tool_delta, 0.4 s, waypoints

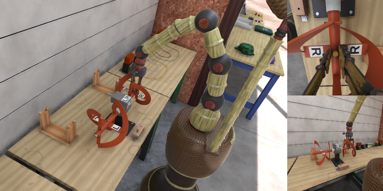R 102 867 1193, 0 100 1, -91 0 41, 21. Base. Camera 1059, 11 60 79, 98 -19 0

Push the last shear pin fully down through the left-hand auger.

R513490363500500500500
